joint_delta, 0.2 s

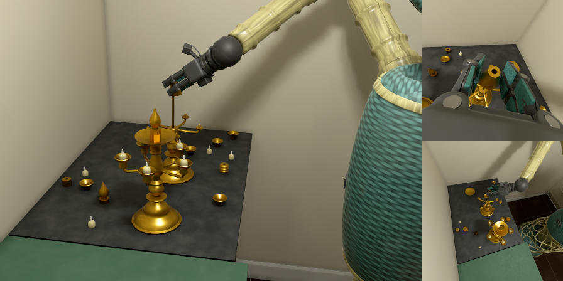R joints 142 36 41 123 58 58 104, 782 -182 325, 80 -12 -59, -15 -99 0, 41. Torso joints 583. Camera 98 1031 772, 38 -83 -42, -90 -43 3

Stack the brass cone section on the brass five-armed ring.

R495495496491494492502489
